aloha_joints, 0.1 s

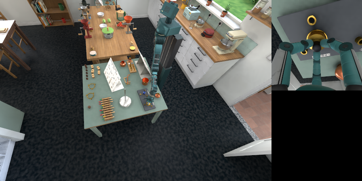R joints -65 20 55 -24 -39 -144, 302 401 67, 2 0 -100, -73 -68 -1, 21, tips 0 -19 151, 16 9 151, -17 10 150. Torso joints 836. Base. Camera 816 929 1443, -26 -47 -84, -92 39 6
[-1.134, 0.342, 0.959, -0.424, -0.676, -2.512, 0.14, 0.000, -0.019, 0.151, 0.016, 0.009, 0.151, -0.017, 0.010, 0.150, 0.836, 0.000, 0.000, 0.000]

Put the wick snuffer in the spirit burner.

[-1.134, 0.343, 0.956, -0.425, -0.674, -2.511, 0.18, 0.000, -0.021, 0.151, 0.020, 0.012, 0.152, -0.018, 0.011, 0.151, 0.836, 0.000, 0.000, 0.000]
